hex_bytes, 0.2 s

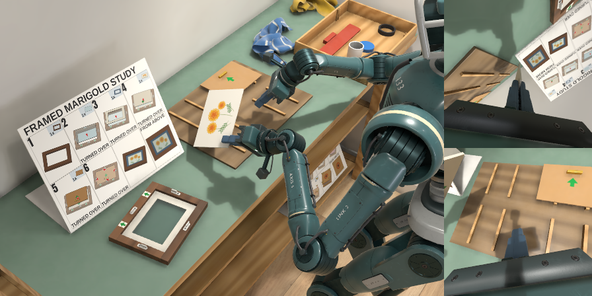R 163 1196 1518, -56 82 11, 19 1 98, 0. L 62 1163 1306, -75 43 50, -61 -73 -29, 2. Base. Camera 2073, 3 67 74, 100 -4 0

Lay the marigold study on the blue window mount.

800800800800800800FFF8738D67DF7E883C4A2FFF800800800
